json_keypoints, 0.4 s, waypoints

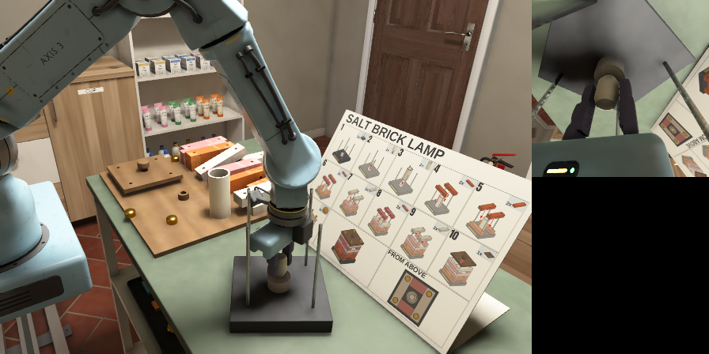R 479 -265 80, -1 0 -100, 95 30 0, 30. Base. Camera 119 -720 544, 51 73 -46, 83 -56 2
{"arm": {"points": [479.9, -265.6, 200.2, 455.3, -272.6, 80.3, 503.1, -257.7, 80.1]}, "base": [0.0, 0.0, 0.000]}

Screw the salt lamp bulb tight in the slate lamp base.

{"arm": {"points": [479.4, -269.4, 200.0, 458.7, -270.1, 80.1, 498.7, -267.6, 79.9]}, "base": [0.0, -0.7, 0.000]}
